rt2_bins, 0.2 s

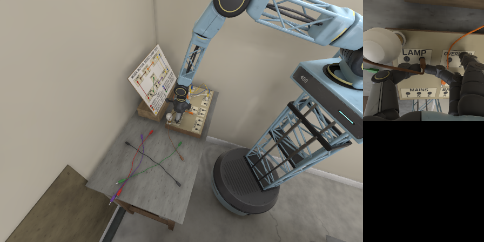R 594 -341 867, -4 -5 -100, -54 -84 6, 5, tips 0 -17 157, 30 95 176, 0 11 160, -30 95 177. Base. Camera 820 333 1732, -20 -58 -79, -96 26 6

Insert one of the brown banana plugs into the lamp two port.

0 128 128 133 128 128 128 255 128 123 131 128 128 128 128 136 133 128 128 128 128 128 128
